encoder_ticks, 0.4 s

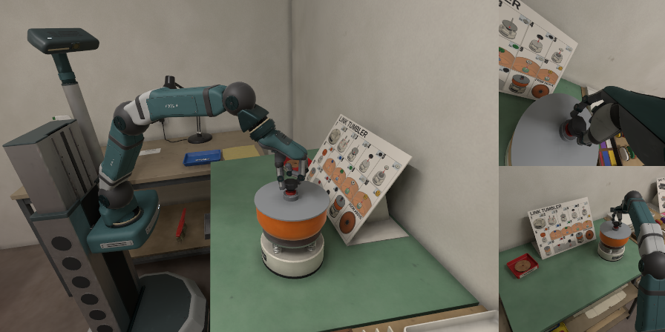R joints 29 26 60 57 0, 638 -297 237, 0 0 -100, 88 -48 0, 6, tips -3 31 124, 32 60 125, 7 44 70. Torso joints 413. Camera 519 -873 575, 3 90 -44, 99 -7 -8
2373,2349,2728,2694,2048,6,-3,31,124,32,60,125,7,44,70,413

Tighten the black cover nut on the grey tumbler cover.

2373,2349,2727,2694,2048,0,11,36,123,23,54,122,7,44,70,413
